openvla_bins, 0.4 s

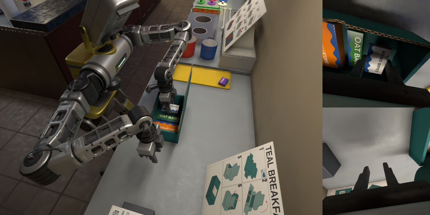R -19 176 686, 20 69 69, 25 -72 65, 36. L 47 -4 958, 20 69 70, 24 -72 65, 49. Base. Camera 753, 0 -67 -74

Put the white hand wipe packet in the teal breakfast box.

128 128 128 128 128 128 82 128 138 139 128 128 128 108 128 128 128
